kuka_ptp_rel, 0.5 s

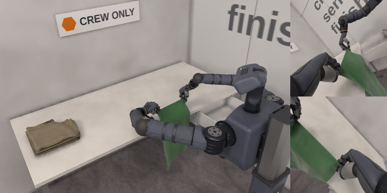R joints 85 34 -83 88 63 -70 45, 642 -125 899, -6 -1 -100, 98 20 -7, 0, tips 16 48 121, 20 60 126, 3 58 125, -12 52 122, -28 54 109. L joints 94 40 -120 70 17 45 70, 643 117 899, 18 -60 -78, -23 75 -62, 0, tips 17 -49 121, 20 -58 125, 3 -54 125, -13 -50 122, -28 -53 109. Torso joints 599. Base. Camera -507 954 1877, 72 -47 -51, -56 -82 -4

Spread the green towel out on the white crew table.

R: PTP_REL {A1 0.10, A2 -4.63, A3 -0.94, A4 -10.84, A5 2.76, A6 2.43, A7 -6.22}
L: PTP_REL {A1 -3.08, A2 -6.44, A3 -0.25, A4 -12.58, A5 1.49, A6 5.90, A7 0.64}
